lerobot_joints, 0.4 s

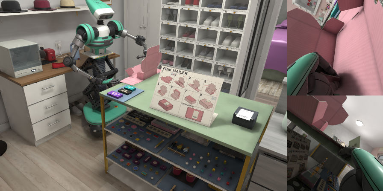R joints -9 35 -10 95 7 14 23, 509 -262 778, 73 22 -65, 62 19 76, 96, tips 15 -23 117, 21 116 118, 4 117 119, -12 117 116, -28 112 96. L joints 65 40 -73 87 58 -32 -17, 621 82 866, 43 2 -90, -47 86 -21, 0, tips 10 -40 122, 17 -52 124, 4 -52 125, -13 -52 122, -29 -55 110. Torso joints 262. Base. Camera 1798 -1556 1594, -55 71 -44, 79 62 3
{"right_j1.pos": -9.4, "right_j2.pos": 34.7, "right_j3.pos": -9.6, "right_j4.pos": 95.1, "right_j5.pos": 7.2, "right_j6.pos": 14.1, "right_j7.pos": 22.9, "right_grip.pos": 100, "right_thumb_x.pos": 15.4, "right_thumb_y.pos": -23.2, "right_thumb_z.pos": 116.9, "right_index_x.pos": 21.1, "right_index_y.pos": 115.8, "right_index_z.pos": 117.6, "right_middle_x.pos": 4.4, "right_middle_y.pos": 116.7, "right_middle_z.pos": 119.1, "right_ring_x.pos": -12.4, "right_ring_y.pos": 117.4, "right_ring_z.pos": 115.5, "right_little_x.pos": -27.7, "right_little_y.pos": 112.5, "right_little_z.pos": 96.4, "left_j1.pos": 65.0, "left_j2.pos": 39.9, "left_j3.pos": -73.1, "left_j4.pos": 87.2, "left_j5.pos": 57.9, "left_j6.pos": -32.1, "left_j7.pos": -16.8, "left_grip.pos": 0, "left_thumb_x.pos": 9.9, "left_thumb_y.pos": -39.9, "left_thumb_z.pos": 122.2, "left_index_x.pos": 16.8, "left_index_y.pos": -51.7, "left_index_z.pos": 123.9, "left_middle_x.pos": 4.1, "left_middle_y.pos": -51.9, "left_middle_z.pos": 125.0, "left_ring_x.pos": -12.7, "left_ring_y.pos": -52.5, "left_ring_z.pos": 122.2, "left_little_x.pos": -29.0, "left_little_y.pos": -54.7, "left_little_z.pos": 110.4, "t1.pos": 262.3, "forward.pos": 0.0, "left.pos": 0.0, "turn_left.pos": 0.0}

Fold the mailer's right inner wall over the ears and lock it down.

{"right_j1.pos": -4.8, "right_j2.pos": 46.8, "right_j3.pos": -11.9, "right_j4.pos": 105.8, "right_j5.pos": 11.8, "right_j6.pos": -0.9, "right_j7.pos": 30.3, "right_grip.pos": 100, "right_thumb_x.pos": 14.8, "right_thumb_y.pos": -22.5, "right_thumb_z.pos": 116.9, "right_index_x.pos": 21.1, "right_index_y.pos": 116.5, "right_index_z.pos": 117.1, "right_middle_x.pos": 4.4, "right_middle_y.pos": 116.8, "right_middle_z.pos": 119.0, "right_ring_x.pos": -12.6, "right_ring_y.pos": 118.0, "right_ring_z.pos": 115.0, "right_little_x.pos": -27.9, "right_little_y.pos": 113.8, "right_little_z.pos": 95.7, "left_j1.pos": 63.9, "left_j2.pos": 39.1, "left_j3.pos": -73.7, "left_j4.pos": 85.0, "left_j5.pos": 58.9, "left_j6.pos": -30.6, "left_j7.pos": -17.7, "left_grip.pos": 0, "left_thumb_x.pos": 18.9, "left_thumb_y.pos": -70.3, "left_thumb_z.pos": 106.8, "left_index_x.pos": 19.7, "left_index_y.pos": -36.5, "left_index_z.pos": 117.0, "left_middle_x.pos": 4.7, "left_middle_y.pos": -43.5, "left_middle_z.pos": 120.6, "left_ring_x.pos": -11.5, "left_ring_y.pos": -46.0, "left_ring_z.pos": 119.7, "left_little_x.pos": -27.2, "left_little_y.pos": -50.3, "left_little_z.pos": 109.4, "t1.pos": 261.7, "forward.pos": -0.1, "left.pos": 0.0, "turn_left.pos": 0.0}
